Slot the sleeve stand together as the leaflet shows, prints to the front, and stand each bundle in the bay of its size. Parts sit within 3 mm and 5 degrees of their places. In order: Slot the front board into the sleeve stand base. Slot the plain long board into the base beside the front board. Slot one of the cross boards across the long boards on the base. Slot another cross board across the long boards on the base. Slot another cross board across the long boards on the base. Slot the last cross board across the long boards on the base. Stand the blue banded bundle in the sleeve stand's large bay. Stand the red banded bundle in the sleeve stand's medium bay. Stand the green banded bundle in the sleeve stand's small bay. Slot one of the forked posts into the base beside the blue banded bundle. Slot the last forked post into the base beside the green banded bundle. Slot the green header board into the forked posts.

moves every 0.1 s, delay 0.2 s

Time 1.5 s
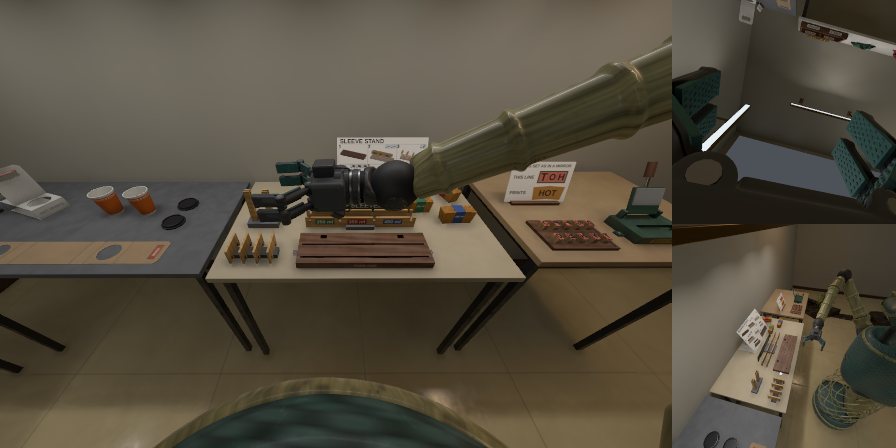C541 R473556343401510511489496401112e626488301

hold
B505500504
B518500514
B534501526
R498503505 B544501534
B545501535
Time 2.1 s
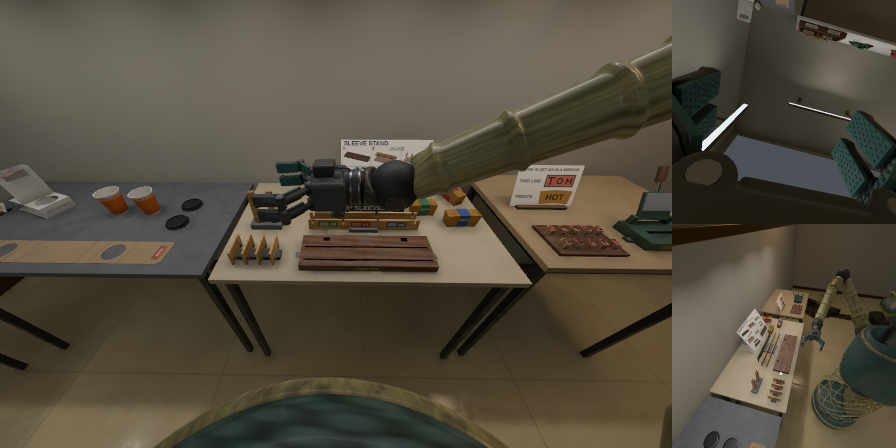C541 R473555343401510511489496401112e626488299

B539501530
B525501520
R501499498
hold
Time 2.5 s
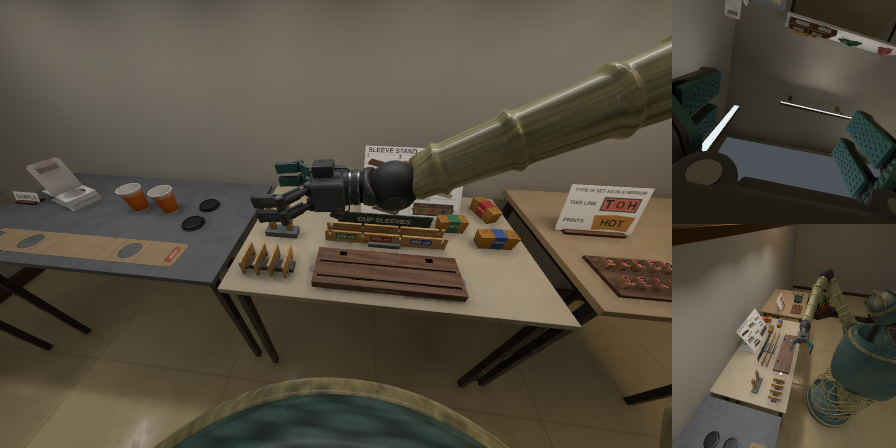C541 R472556343401510510489496401112e626487298

hold
R499500501
hold
hold
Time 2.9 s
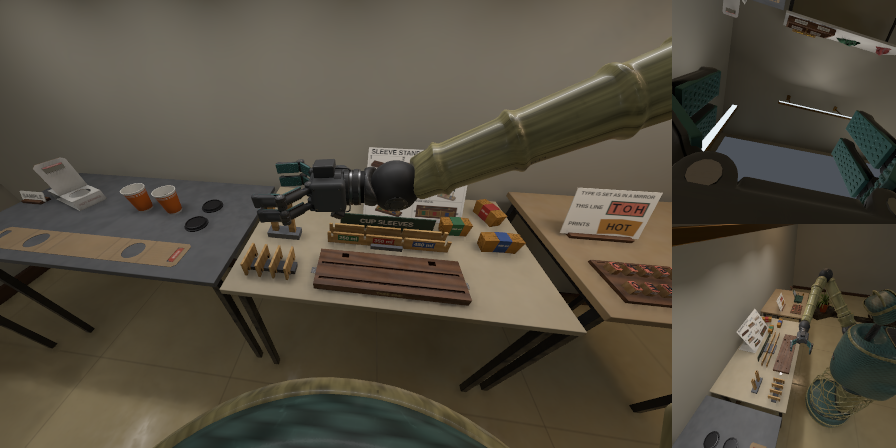C541 R473556343401510511489496401112e626488301

hold
hold
hold
hold
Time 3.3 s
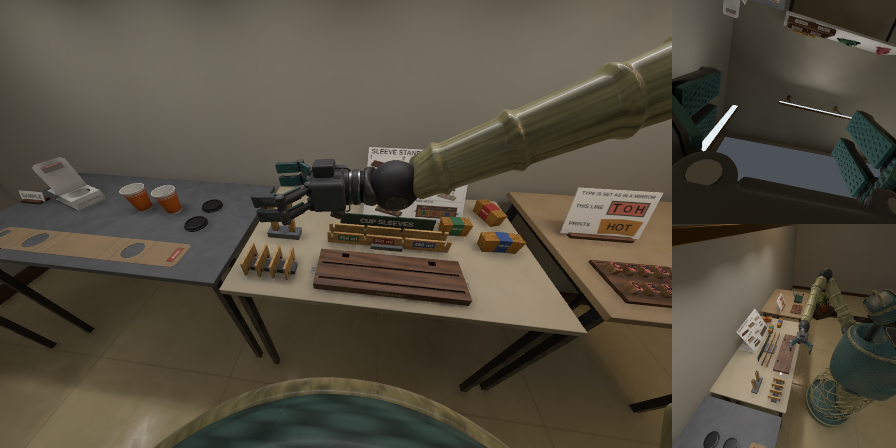C541 R473556343401510511489496401112e626488301

R500501502500500499500
R501504506501501498500e501502501
R502508512502503496500e502504503
R504511517503504494500e503505504
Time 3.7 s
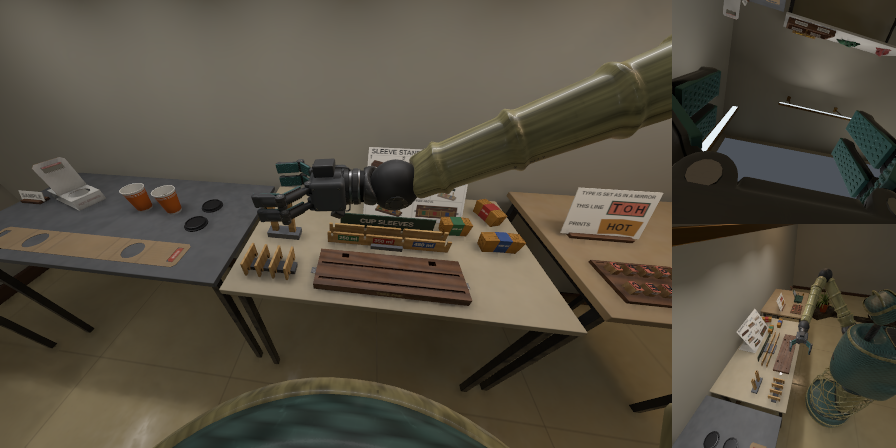C541 R473556344401511511489496401112e626488301

R506514522504504491500e503506504
R508518526504505489500e503507505
R510521530504506488500e504508506
R514524534505507486500e504509507
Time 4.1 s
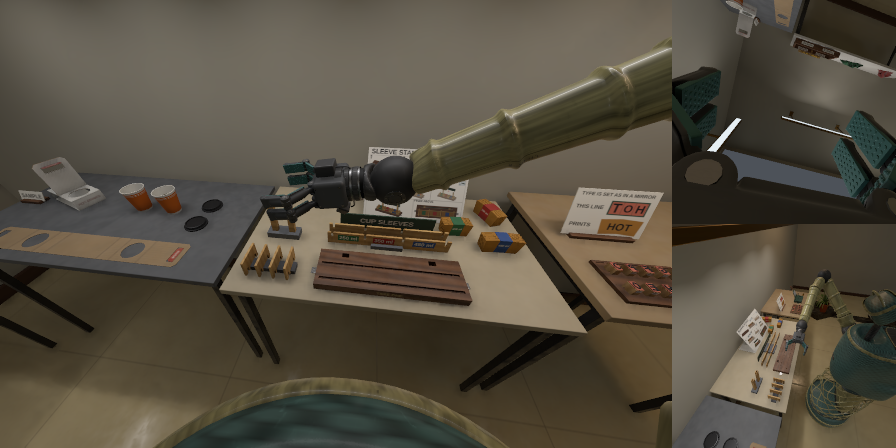C541 R475562352404520517483503401112e627490303

R518527537505507484500e505510507
R522528538504507483500e505511507
R527530539504507481500e505511506
R531531539503507480500e504510506
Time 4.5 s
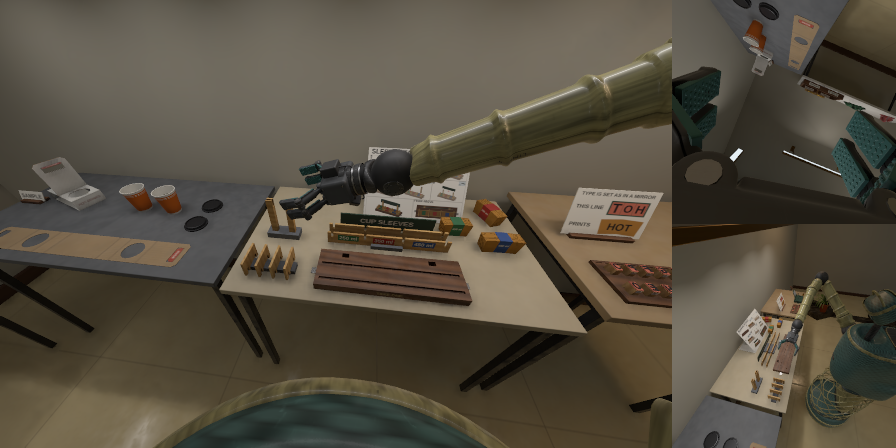C541 R482573367412539528476514404112e629495306

R535531538502506479500e503509506
R539532535501506478500e503509507
R542531532500505478500e503510507
R545530529498504478500e503510506
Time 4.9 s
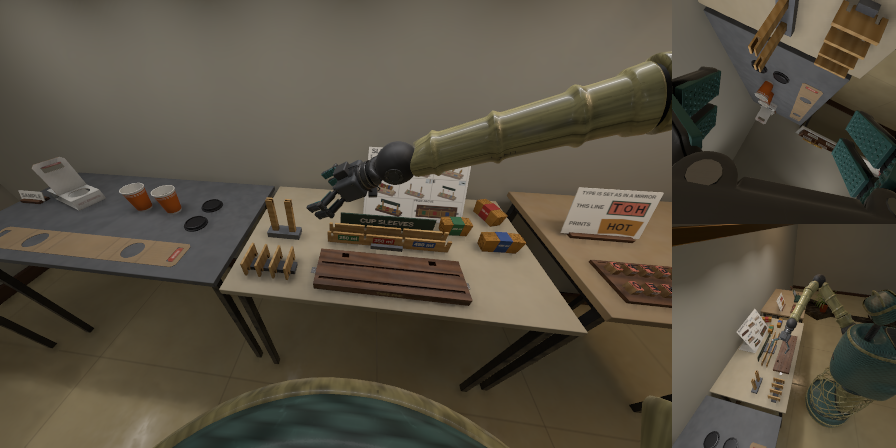C541 R496587383430561537473526407112e632502310

R546529526497504478500e503511506
R546527522496503479500e503512507
R546524517495502480500e503511506
R545522513494502481500e503511506
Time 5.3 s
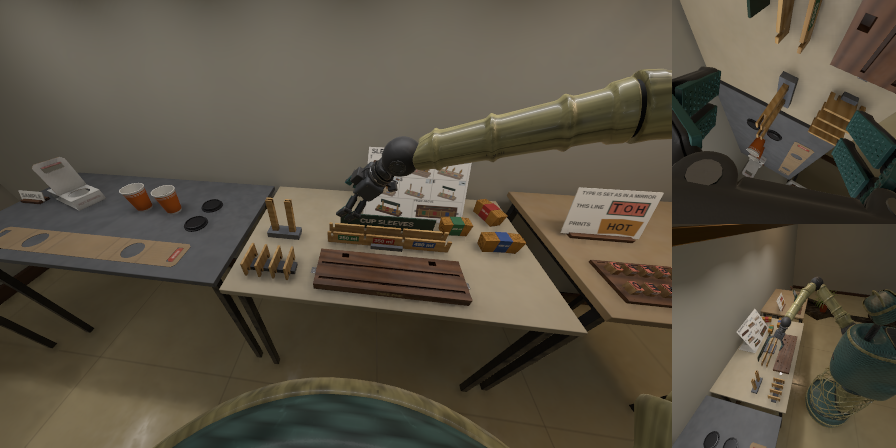C541 R516600396455581538477531408112e635508313

R543519510494502482500e502510506
R539516507494501484500e502509505
R534513504494500486500e502508504
R530511502494500488500e501508504
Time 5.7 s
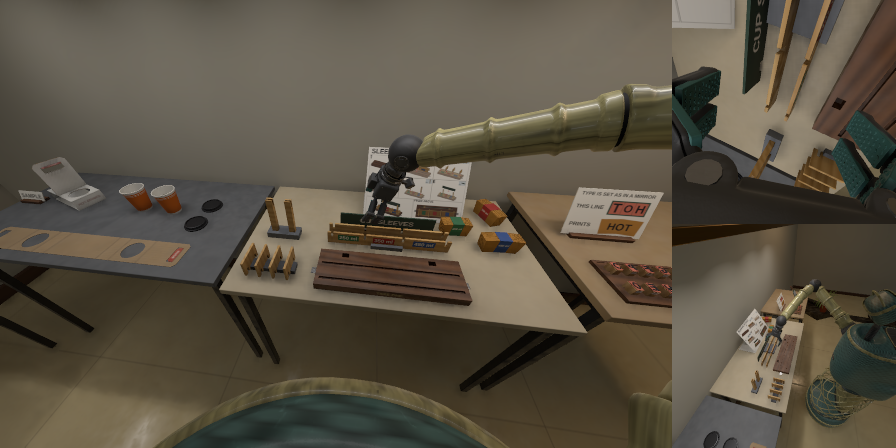C541 R535610401479593531483528405112e637514315

R525509501494500490500e501506504
R520506501495501492500e500504503
R514504500497501494500e500503502
R509502499498500496500
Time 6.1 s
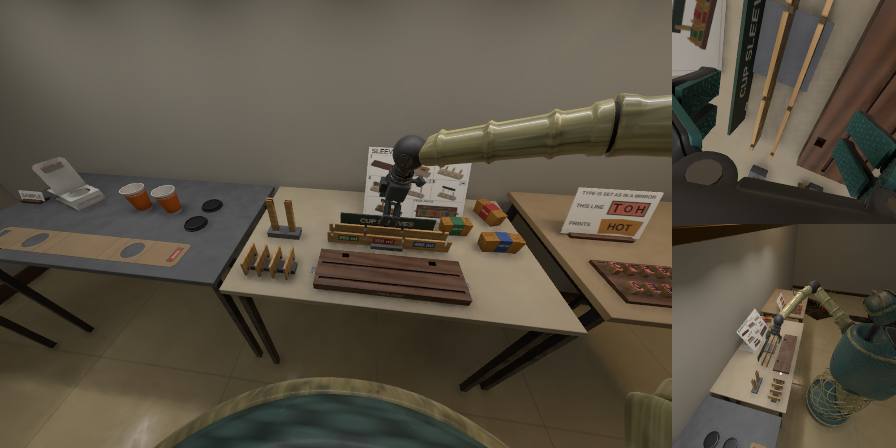C541 R548614402494597522487521403112e639518317

hold
R500500500
hold
hold
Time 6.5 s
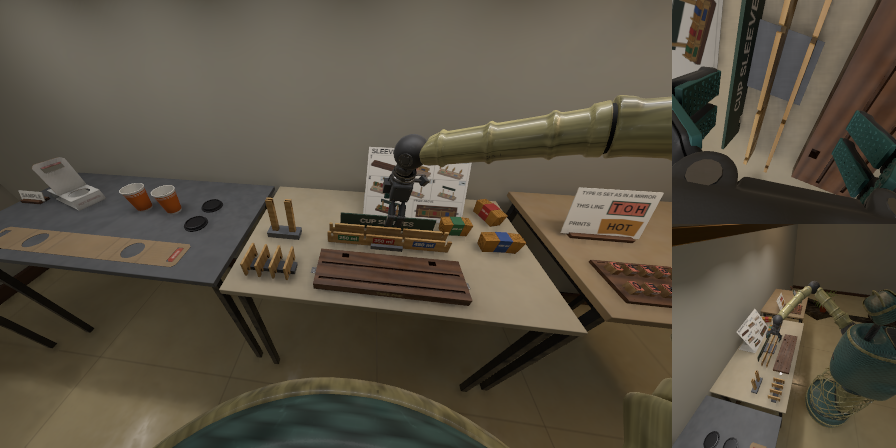C541 R552615402499598520488519403112e639519317

R500502500499500500460
R500513499496500500460
R499525499492500499460
R499532500490500499460
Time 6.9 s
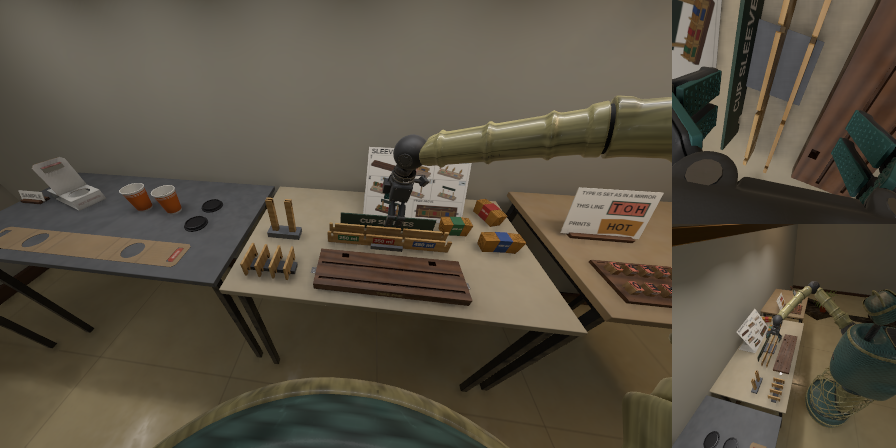C541 R552616402499598518488518402106e639519318

R499533500489500499461
R500525499491500500500
R500516499495500500500
R500507499498500500500
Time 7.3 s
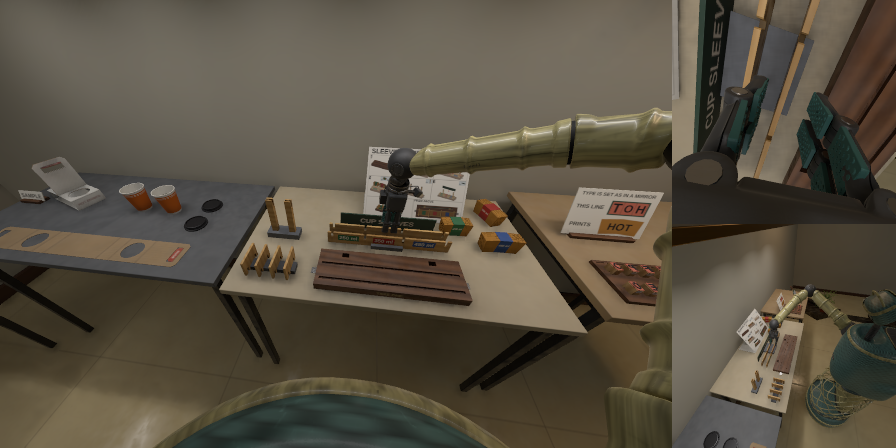C541 R552630402500600503488503401034e635526325

R499502499
hold
hold
R503511501500501499500
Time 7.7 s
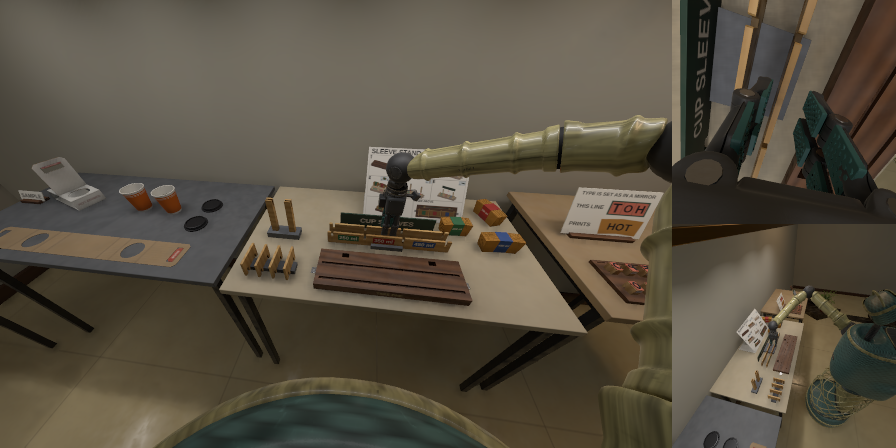C541 R552633401500600500488500401034e634529327

R506523501
R505530501
R502530501
R500524500
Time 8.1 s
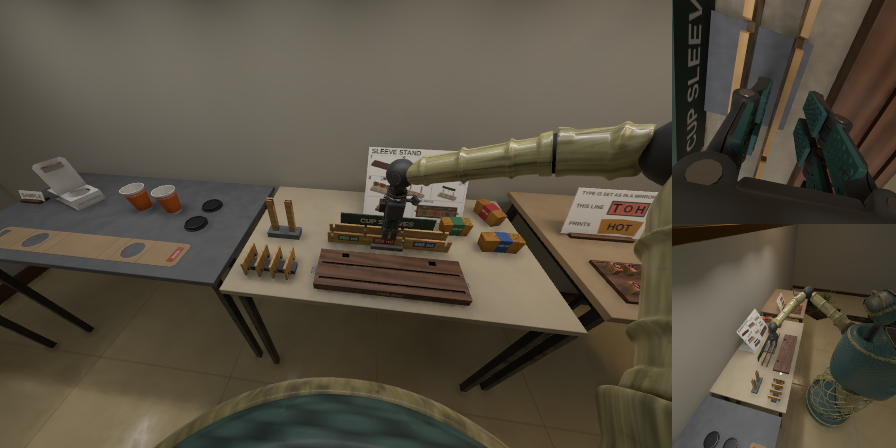C541 R553639402501600500487500401034e634531328

R499515500
R499506500
hold
hold
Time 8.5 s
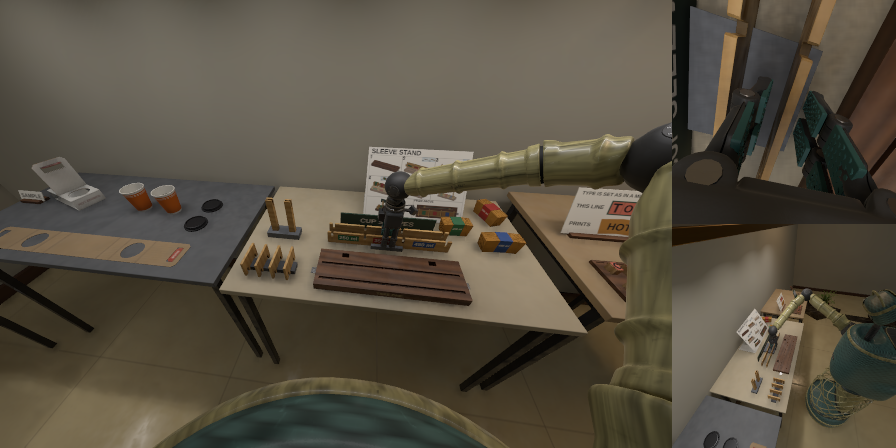C541 R553648402501600500487500401034e633536331

R500500499500501500466
hold
hold
hold
hold
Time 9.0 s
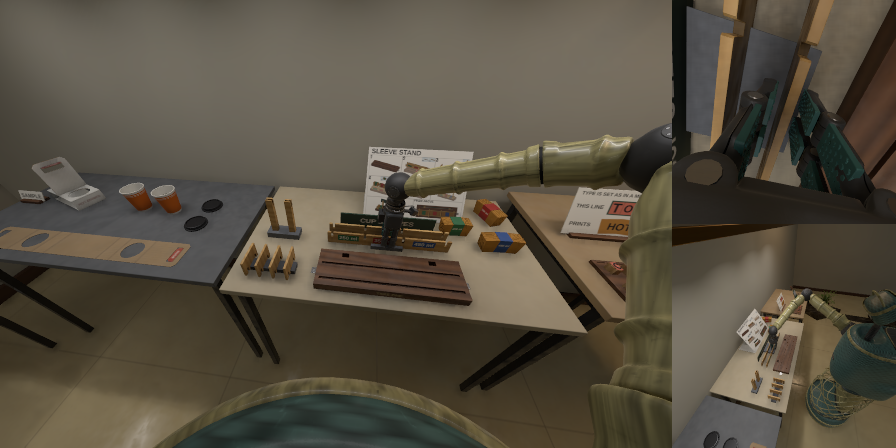C541 R553649402501600500487500401013e633536331

hold
R499494500
R499484500
R499477498501500500500
R499474494
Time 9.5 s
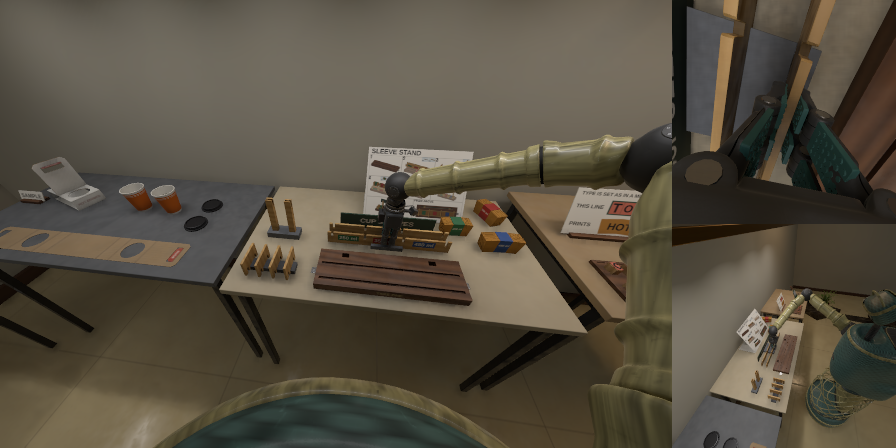C541 R553648402501600500487500401008e633535331

R498478485503500499500
R497485474505500499500
R495490463507500499500
R494493457507500500500
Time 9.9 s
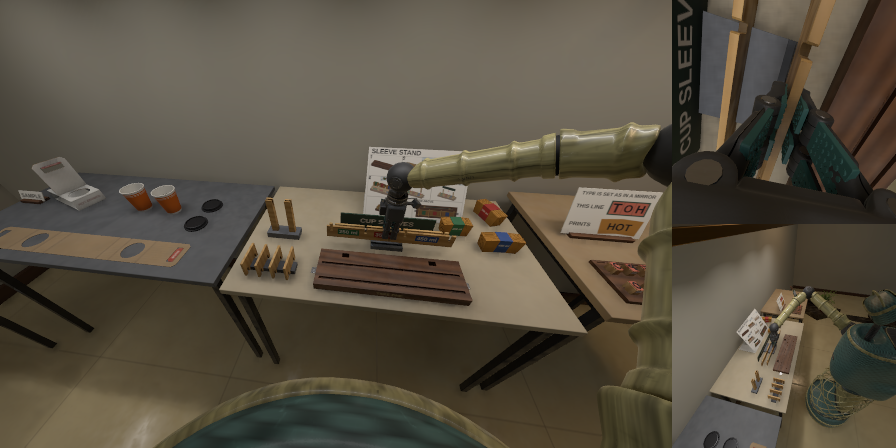C541 R553638399501600503486503401008e635529327

R494496452508500500500
R494498450509500499500e513488481
R494499450508500499500
R493500451508500500500
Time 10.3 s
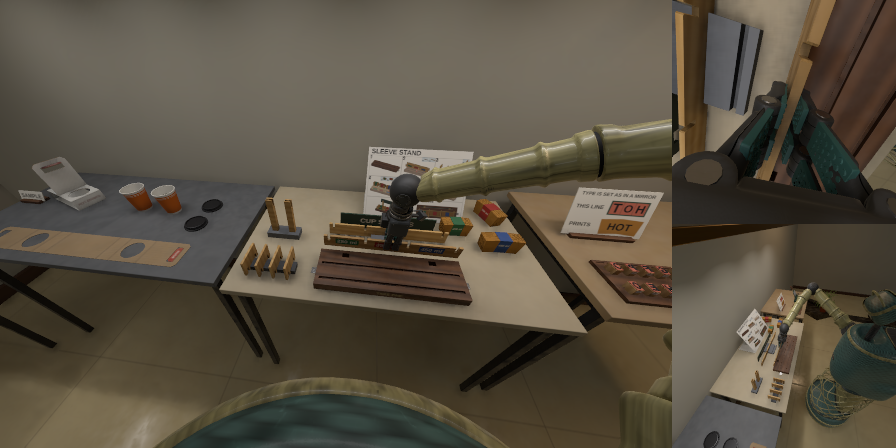C541 R551635381502599515486515402008e641522318

R494501455507500500500
R495503461506500499500
R496507473504500499500
R498510488
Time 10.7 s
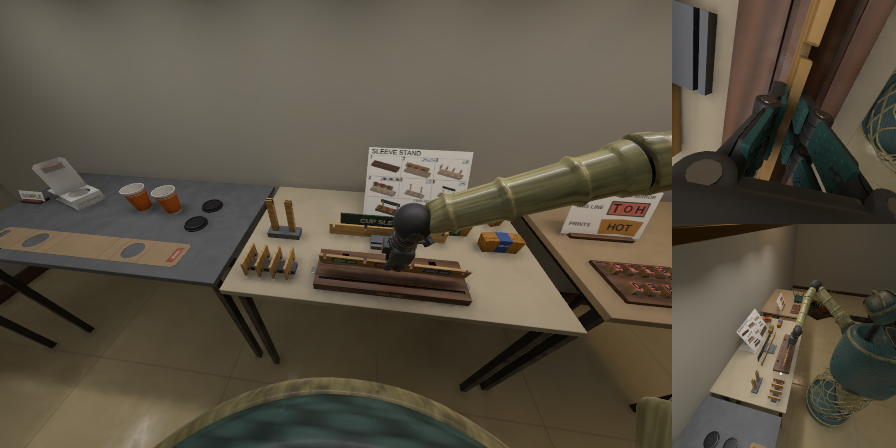C541 R548635360502596528486528405008e645518312

R499509498
R500505500500500500500
hold
R499499500
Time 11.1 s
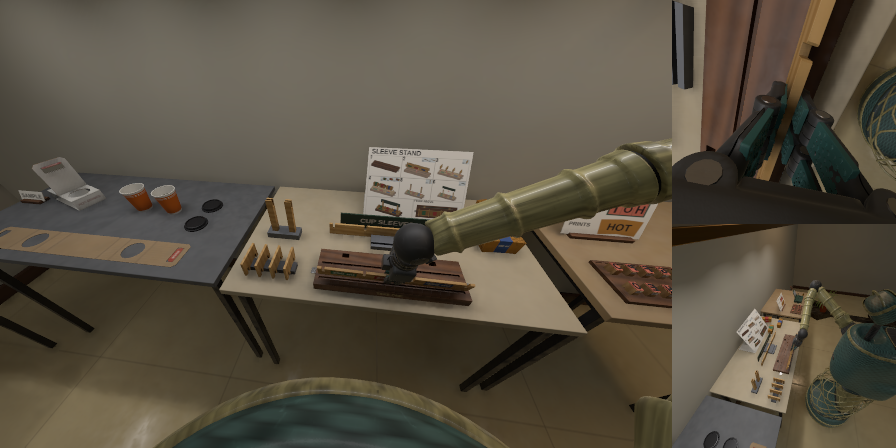C541 R547639352503595531487531406008e644519313

hold
hold
R499503500
R499506500e502508503
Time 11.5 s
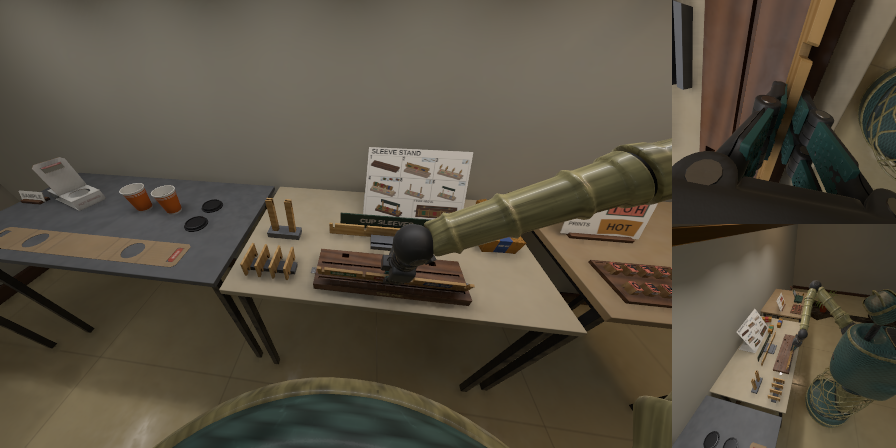C541 R547640352503595531487532406008e644519313

R499506500e503508503
R500504500500499501500e502503500
R501502499e501502499
R502502499500500499500
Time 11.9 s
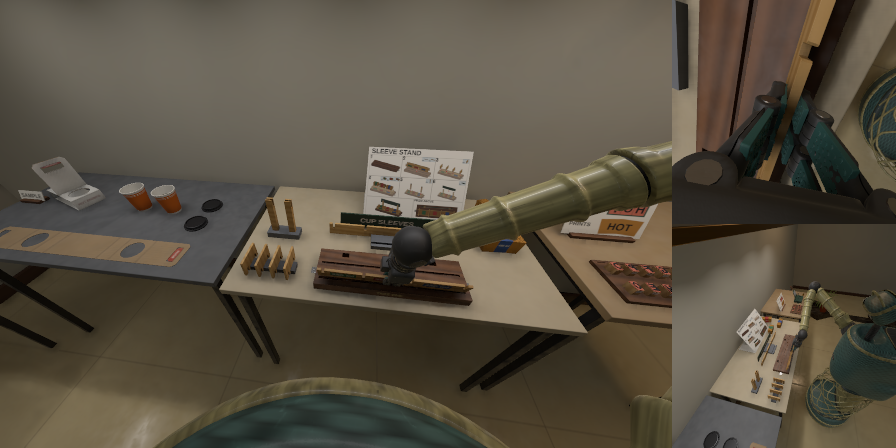C541 R547641352503595531487531406008e644521314

R502502500
R500503500499500499500
R499503499497500499500
R499502498494499500500
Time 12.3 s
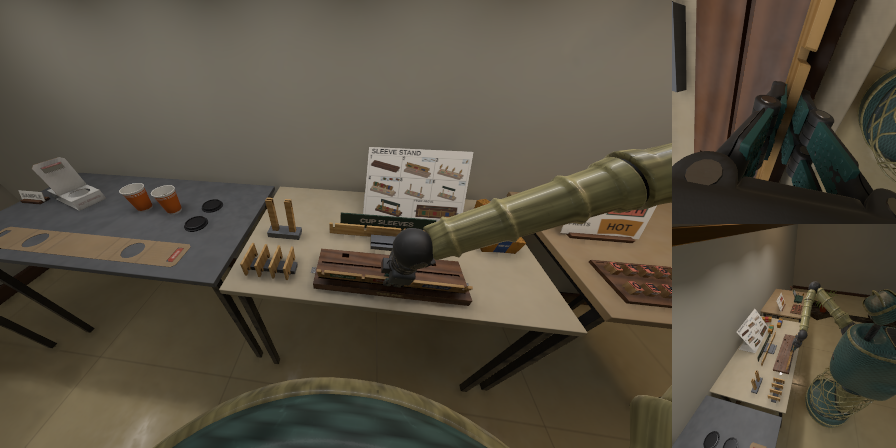C541 R548642352503595531487532406008e644522314

R499501501489499501500
R499502504485500501500
R499504505483500502500
R499504506484500502500
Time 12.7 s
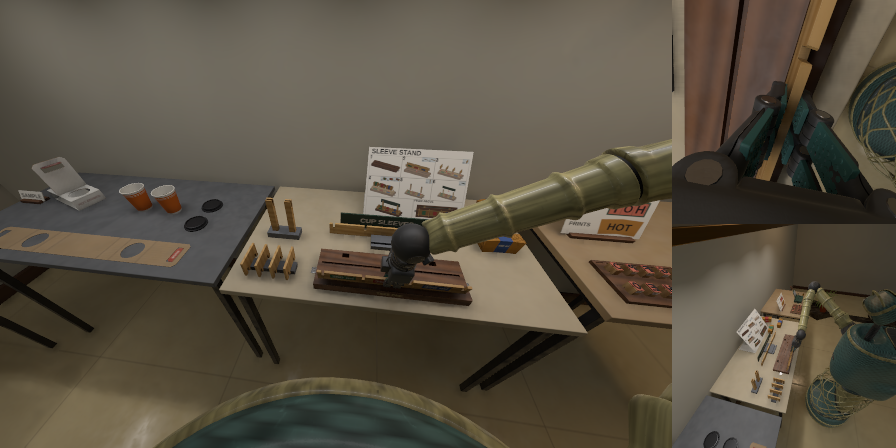C541 R547643353503597522487522403008e643521315

R500502503491500501500
hold
R500500500500500500500
hold
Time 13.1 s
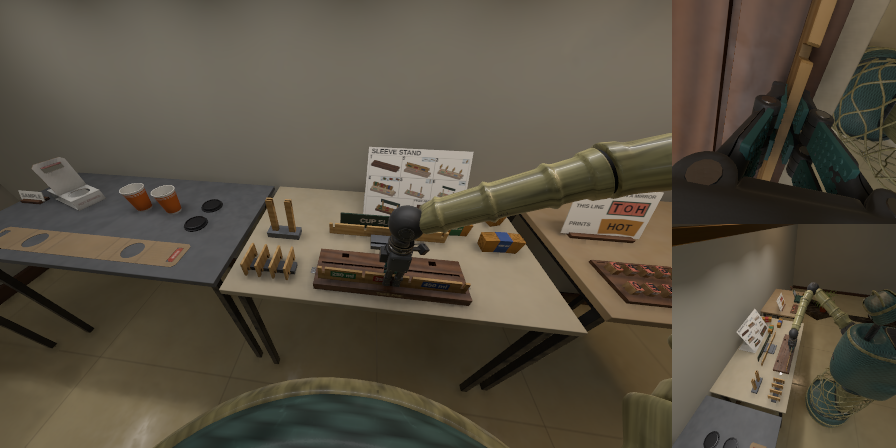C541 R547645355501600501487501401008e642523317

hold
R500492500
R500485500
R500485499503500500500
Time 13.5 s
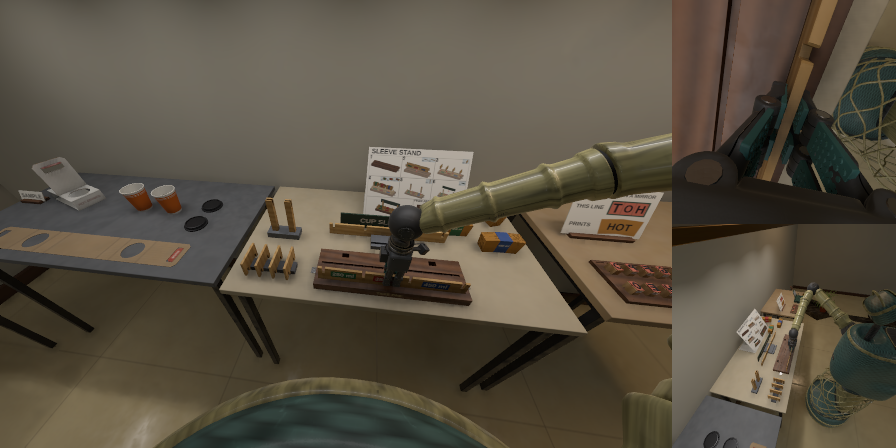C541 R547645355501600500487500401008e642524318

R499491499505500499500
R499497498507500499500
R499500498508500499500
R500500498508500499500
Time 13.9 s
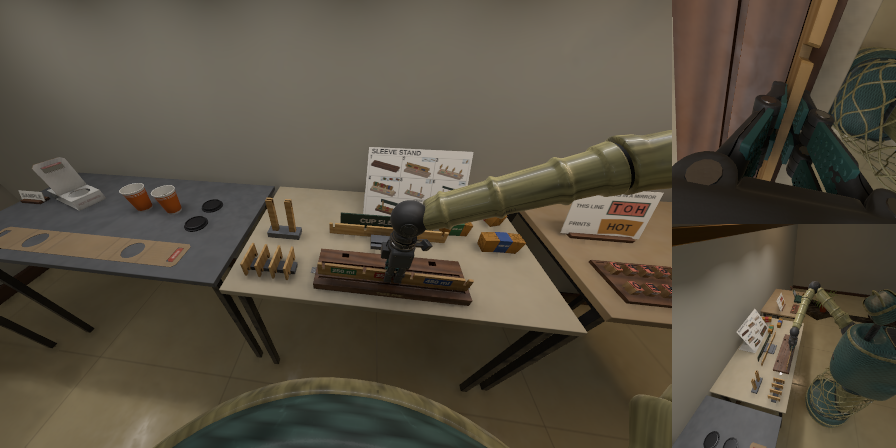C541 R547640355501600504487505401008e643520315

R500500498508500499500
R499501498508500499500
R499501498508500499500
R499501498508500499500
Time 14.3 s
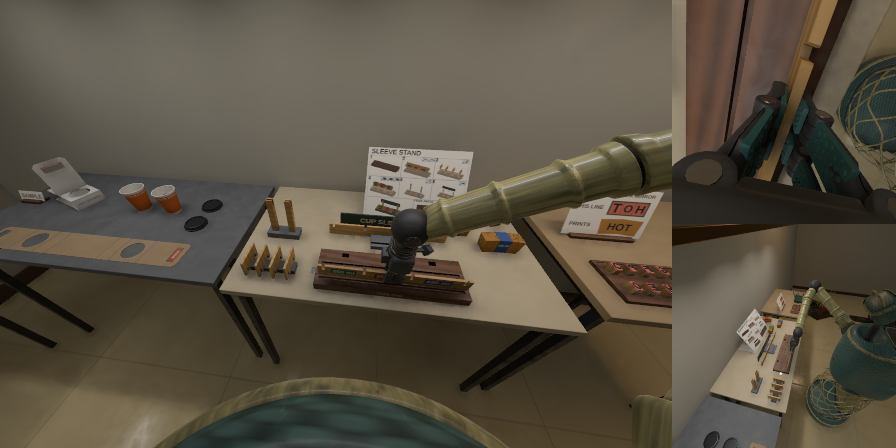C541 R547640354503599516487517402008e642518314

R499500498508500499500
R499500498506500499500
R500500499504500500500
R500500499502500500500
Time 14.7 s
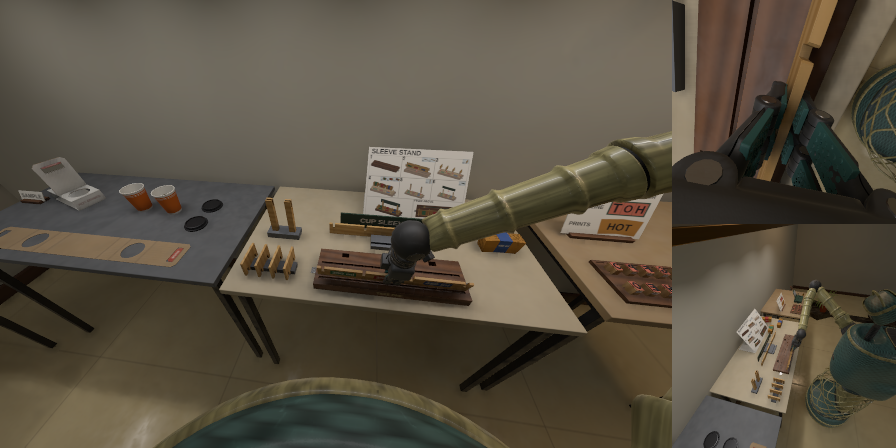C541 R547641353504596528487529405008e641517314

R500499499501500500500
R499499500
hold
R500500500
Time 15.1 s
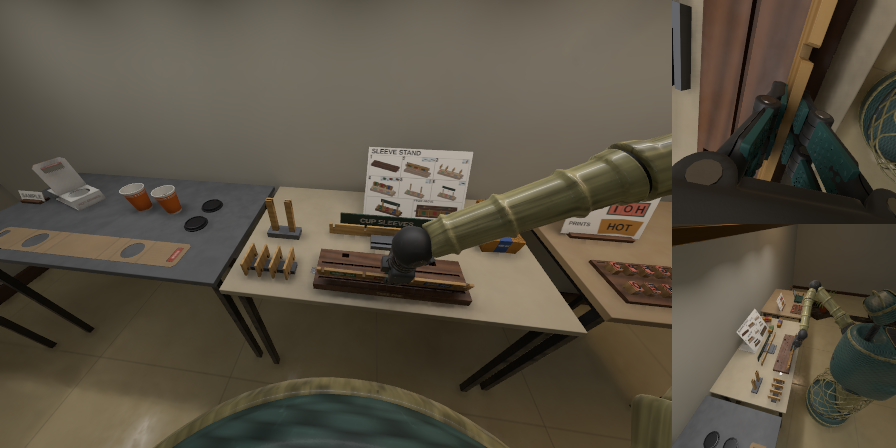C541 R547641353504595532487532406008e641518314

R500504500
R500507500
R499506500
R500503500
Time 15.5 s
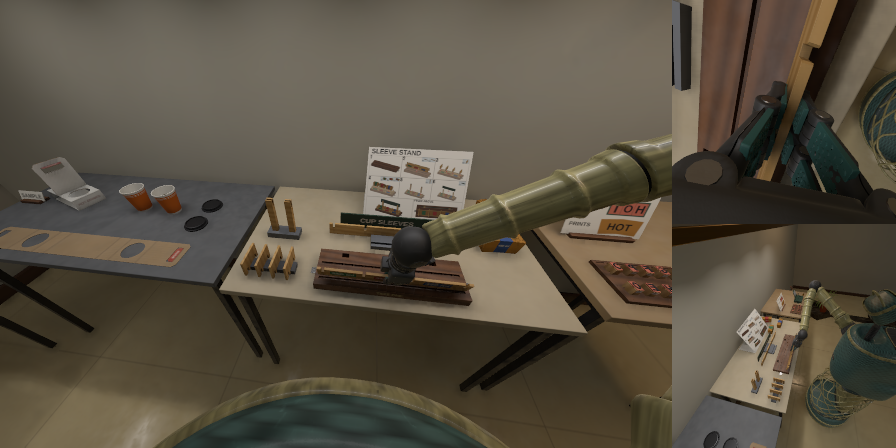C541 R547641353504595532487532406008e641518315

R501501499
R502501499500500500500
R502502500500500499500
R501503500499500499500
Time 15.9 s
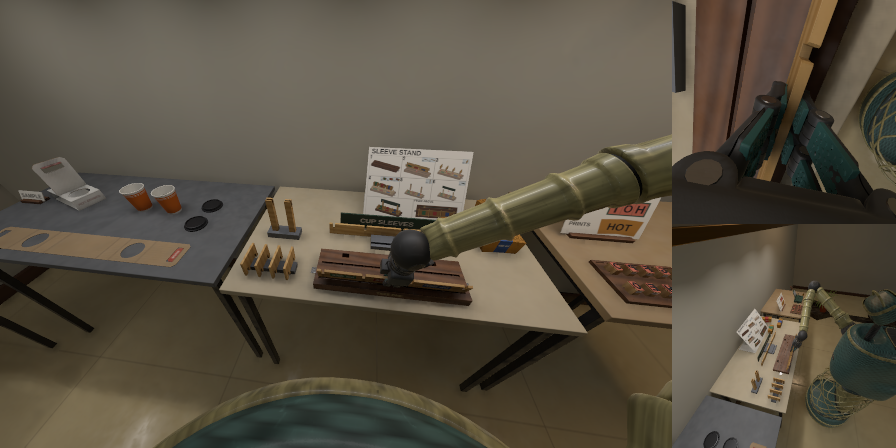C541 R547643353505595532487532406008e641519316

R500503499497500499500
R500502498494500501500
R500502500489500502500
R500503503484500502500
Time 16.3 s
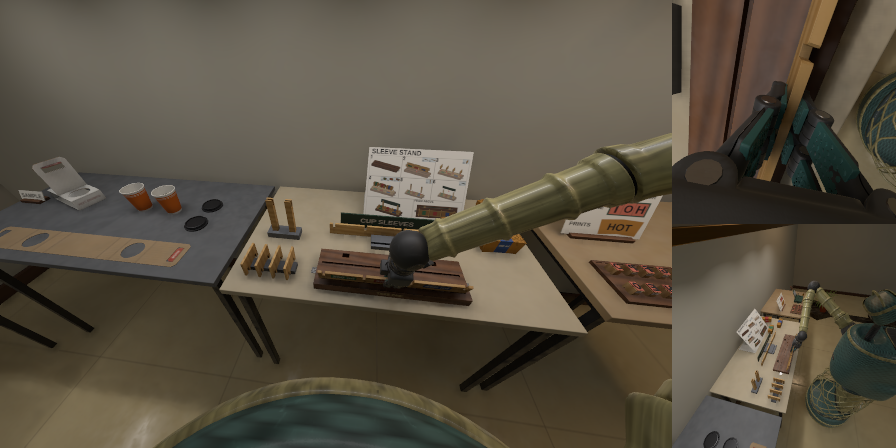C541 R548644353506595530488531406008e640519317

R500504504483500502500e501508504
R500504504484500502500
R500503503491500501500
hold
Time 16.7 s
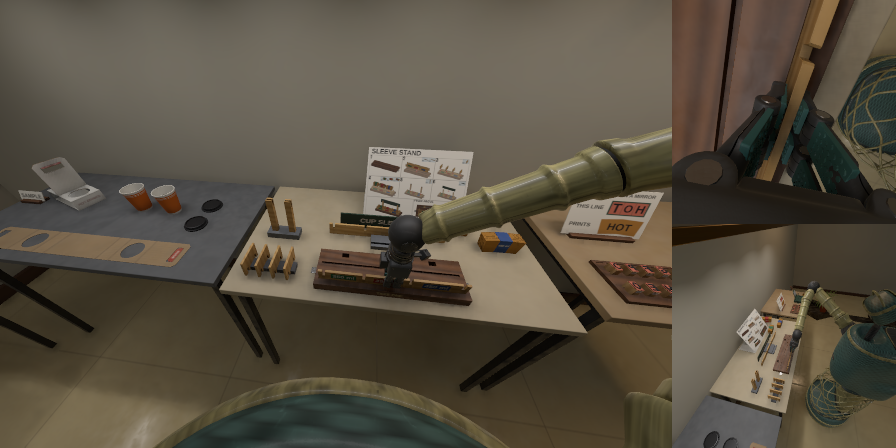C541 R548646354503599510487510401008e640520317

R499502500500500500500
hold
hold
R500500500
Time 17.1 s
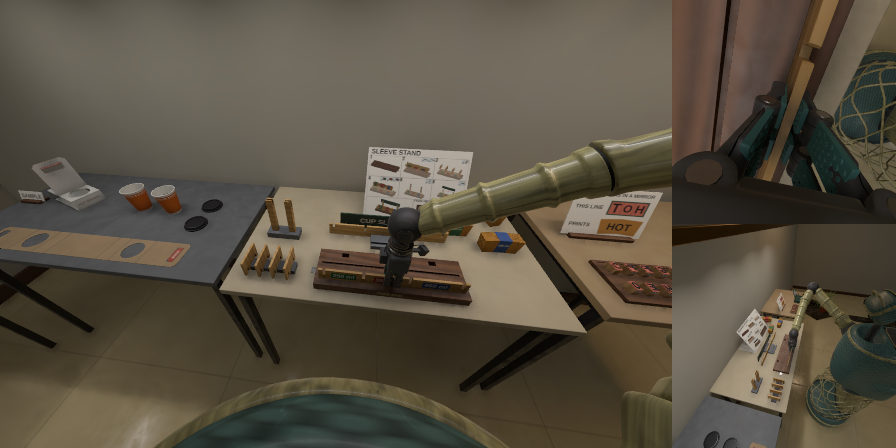C541 R548646355502600501487502401008e640522319

hold
hold
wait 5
R500499500500500500516
R500500500
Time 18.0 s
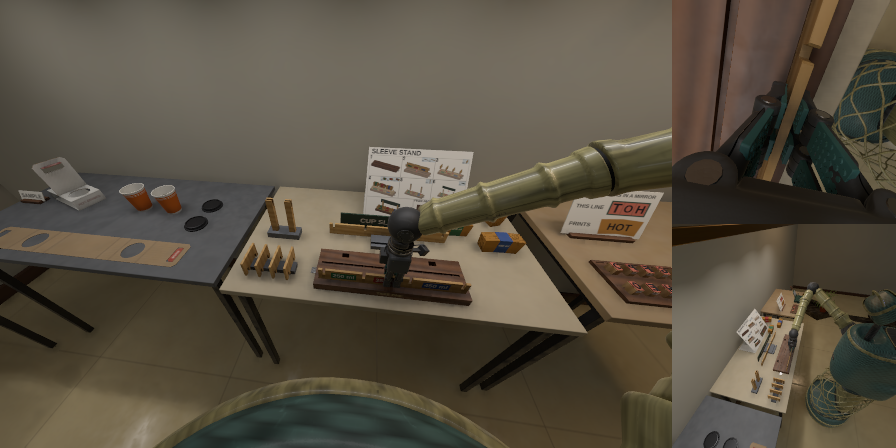C541 R548646355502600501487501401008e640522318

hold
hold
hold
R499493500
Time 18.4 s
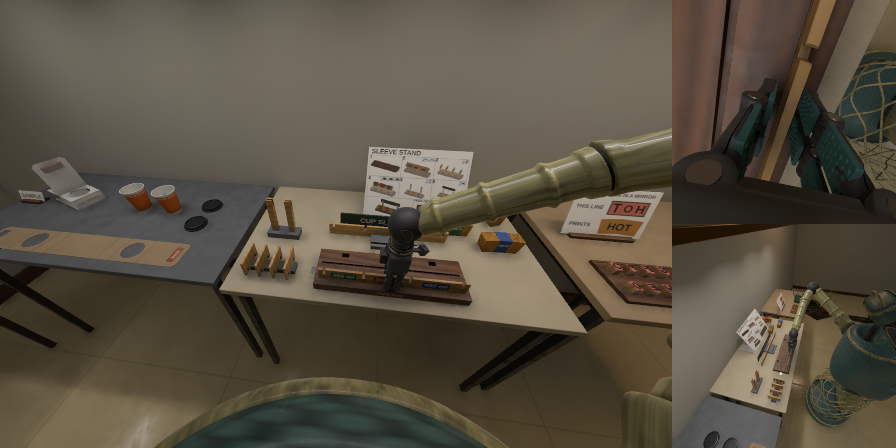C541 R548646355502600501487501401024e640522318

R499483500
R500475500
R500471500500499499510
R501473508501500500500
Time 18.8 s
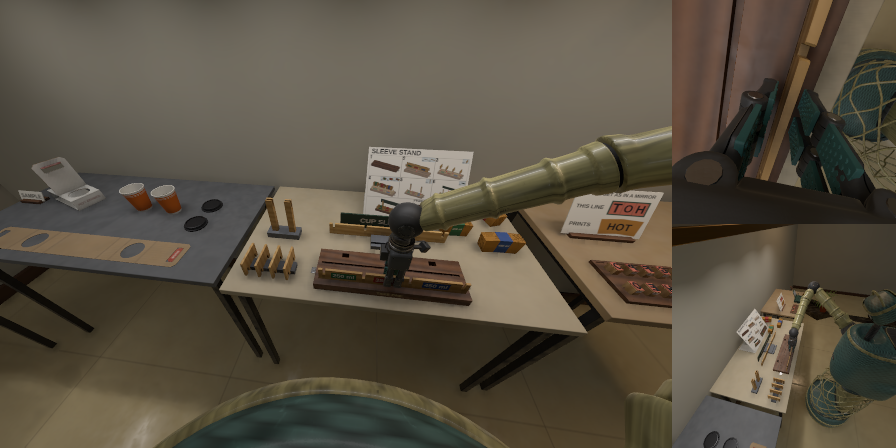C541 R548641355502600501487501401024e641520317

R502479520502500500500
R503488532506500501500
R504496541510500502500
R505501546510500502500
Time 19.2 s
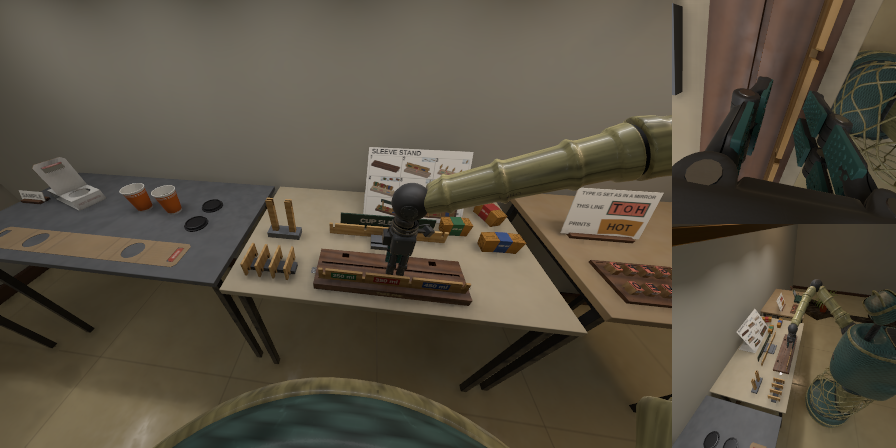C541 R548631361502600504487504401034e642516312

R505504548507500501500
R505506550505500500500
R505506550
R506505550499500499500
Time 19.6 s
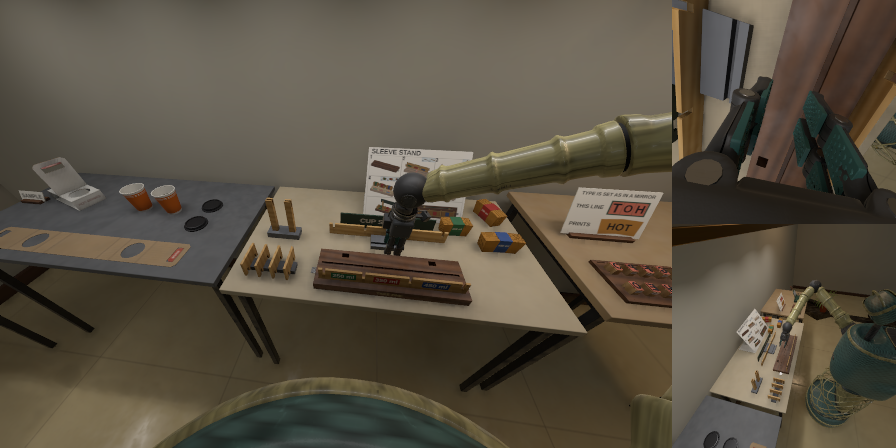C541 R551631381500599515487515402034e641517314

R506505549494500499500
R505506545491500500500
R504506539490500500500
R504503530493500499500
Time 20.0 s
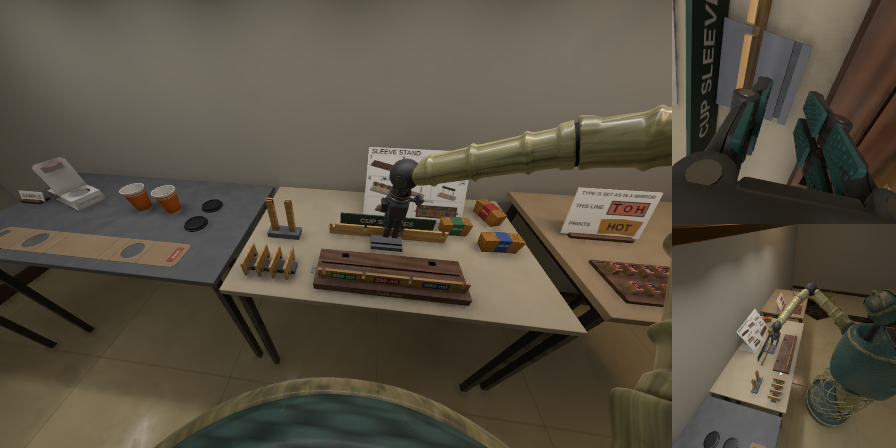C541 R553633402501600510487510401034e635523323

R502502520497500499500
R500501510
R500500503
hold
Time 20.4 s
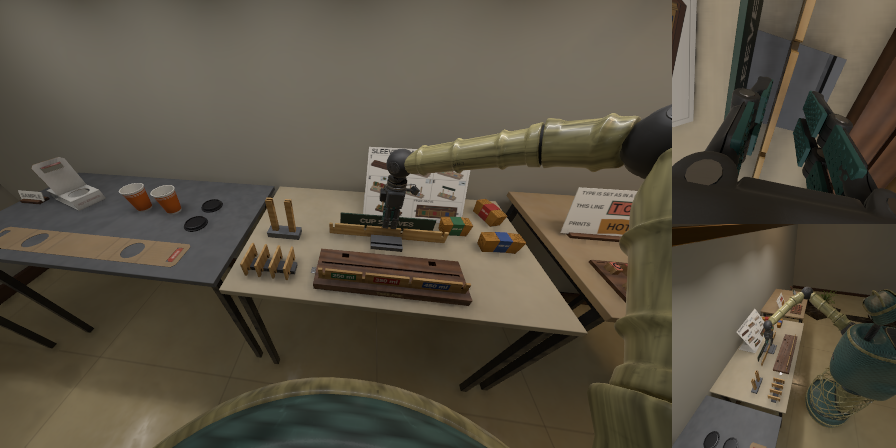C541 R555635414501600500487500401034e628529331

hold
R500501500
R500510500
R501520500499500501500
R500526500
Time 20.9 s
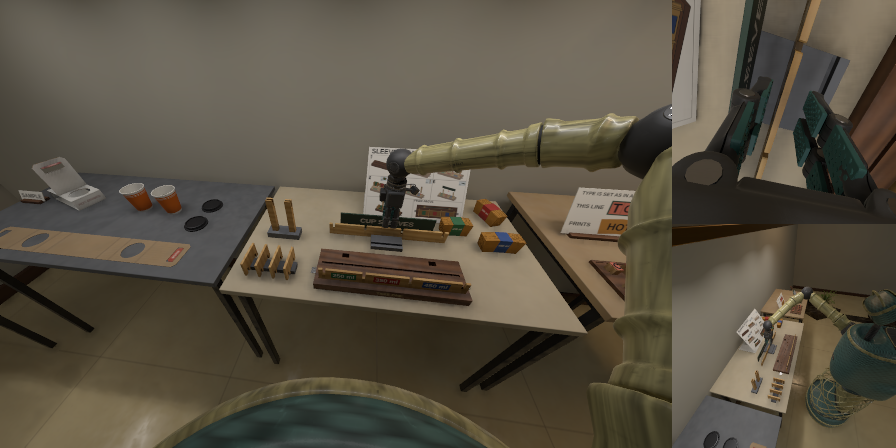C541 R555635414501600501487501401034e628530332

R500526500
R499519499
R500513499
hold
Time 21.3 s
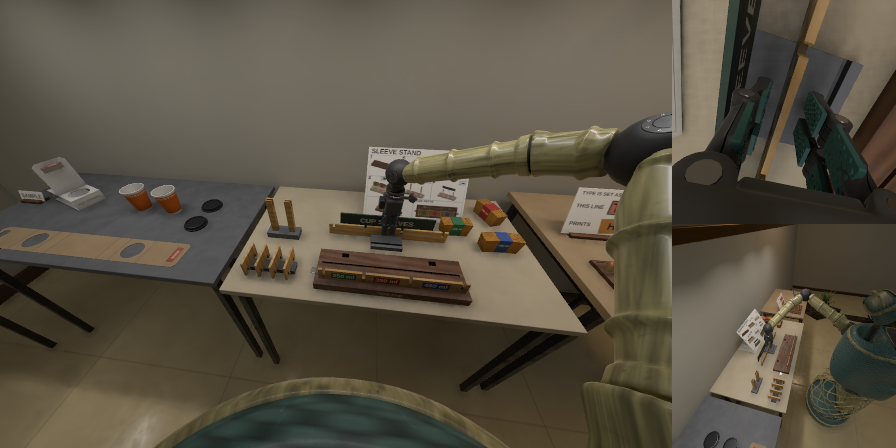C541 R555645414500600500487500401034e627535334

R500501500
R499499500500500500466
hold
hold
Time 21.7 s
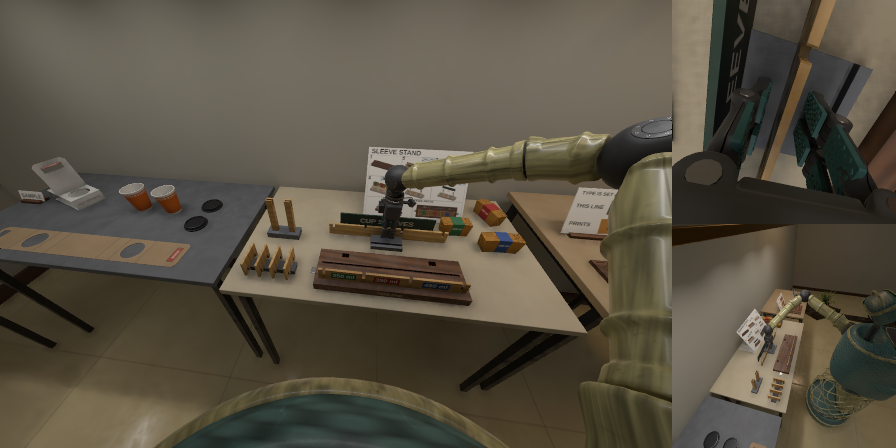C541 R555649414500600500487500401034e627537335

hold
R500498499
R500489499
R500479498501500500500
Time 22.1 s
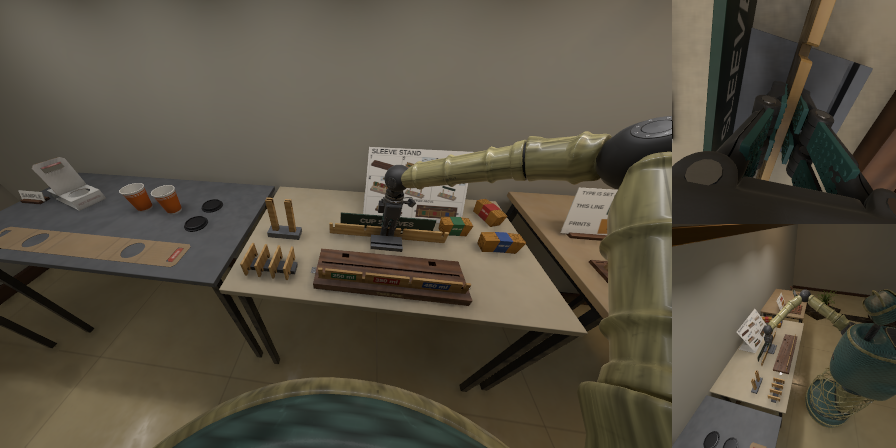C541 R555648414500600500487500401008e627537335

R498476488503500500500
R496479475505500499500
R495484464507500499500
R494488457508500499500
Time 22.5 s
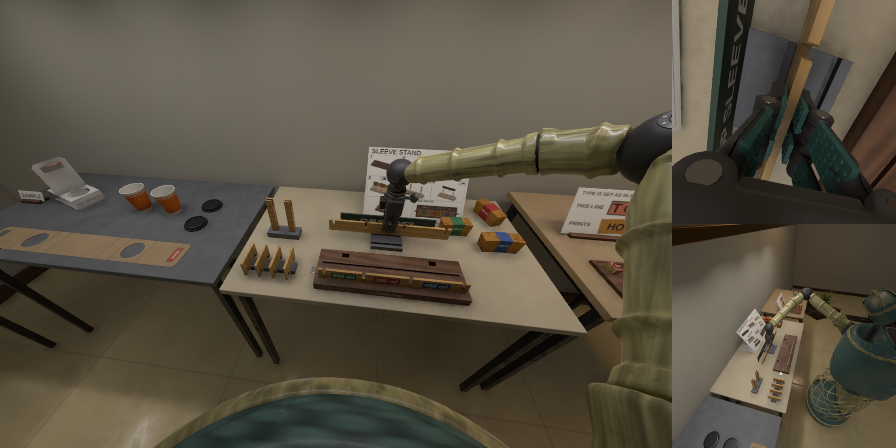C541 R555642412500600502487502401008e629532332

R493491452509500500500
R493492449509500500500e514481476
R492494448509500499500e513483478
R493496450509500499500
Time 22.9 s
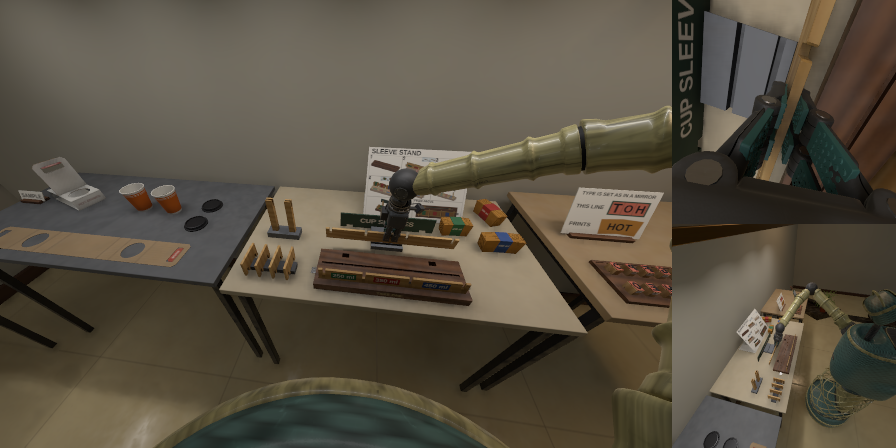C541 R552636391501599517487517402008e636522322

R493501456508500499500
R495507465506500500500
R497511481503500500500
R499512494
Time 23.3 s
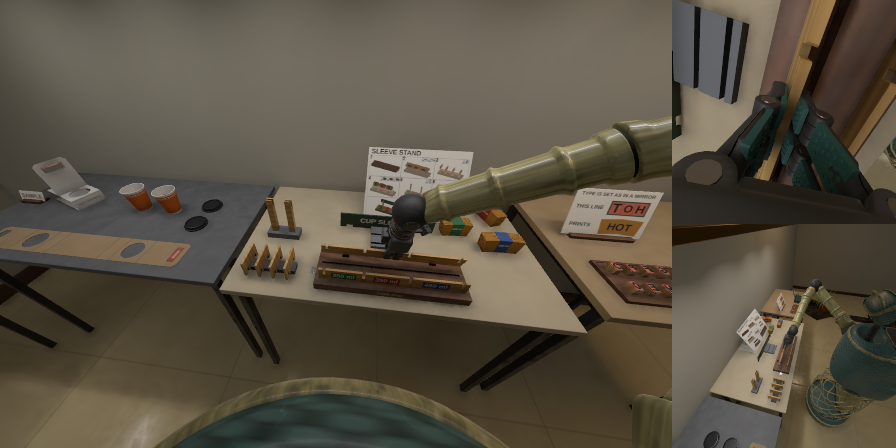C541 R549635371503595530487530406008e640515314

R500508500
hold
hold
hold
